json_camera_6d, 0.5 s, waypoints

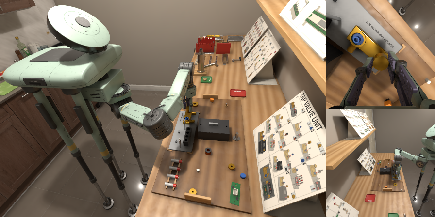R 149 -8 1064, 12 79 60, -45 -50 74, 33. Base. Camera 727, -12 -79 -60
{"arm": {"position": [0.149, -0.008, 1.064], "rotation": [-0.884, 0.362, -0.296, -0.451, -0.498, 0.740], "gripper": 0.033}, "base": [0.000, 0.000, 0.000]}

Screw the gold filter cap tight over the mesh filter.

{"arm": {"position": [0.150, -0.007, 1.063], "rotation": [-0.740, -0.331, 0.586, 0.662, -0.514, 0.546], "gripper": 0.028}, "base": [0.000, 0.000, 0.000]}
